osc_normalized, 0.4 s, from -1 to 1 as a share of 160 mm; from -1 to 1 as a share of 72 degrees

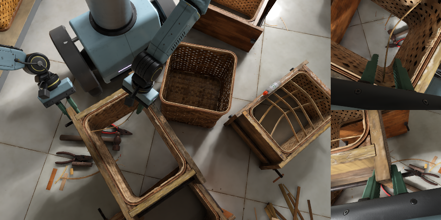R 295 -328 370, 72 0 -70, 0 -100 0, 21. L 400 -128 394, 10 -38 -92, -95 -30 2, 30. Camera 656 -173 1179, -23 16 -96, 54 84 1

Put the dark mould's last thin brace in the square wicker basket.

[0.000, -0.001, 0.000, 0.000, 0.000, 0.000, 0.99, 0.017, -0.069, -0.167, 0.008, -0.001, -0.001, 0.45]
